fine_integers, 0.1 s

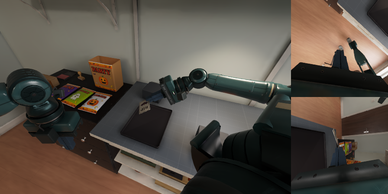R 410 -329 1031, 56 67 -48, 31 37 88, 0. L 405 -11 1020, 0 -1 -100, -63 -78 0, 0. Base. Head -39 38. Camera 96 -55 1366, 61 -50 -61, -63 -78 0
40985,-32934,103086,8320,22923,13582,0,40506,-1122,101951,29552,-10471,86,30,0,0,0,-6824,6602

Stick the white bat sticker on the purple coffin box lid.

41022,-32878,103082,8322,22936,13570,0,40531,-1081,101957,29529,-10468,94,515,-2292,686,-930,-6821,6603
